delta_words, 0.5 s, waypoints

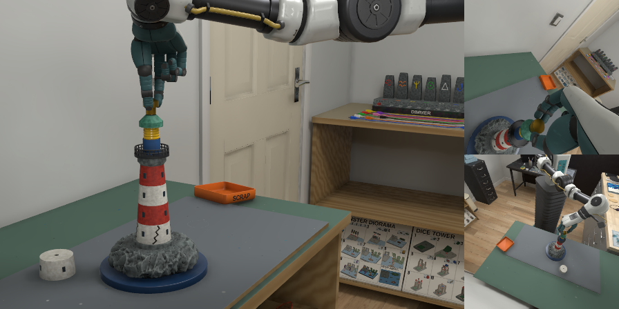R -127 121 914, 0 100 0, 4 0 100, 21, tips 15 27 124, 24 64 125, 7 64 126, -10 41 66, -21 39 59. Base. Camera 1268, 0 22 97, 100 -1 0

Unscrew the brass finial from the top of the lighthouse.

R down 1 ccw 22 close 18t501520494i499490498m499490496r500500497l500500497 B500500500
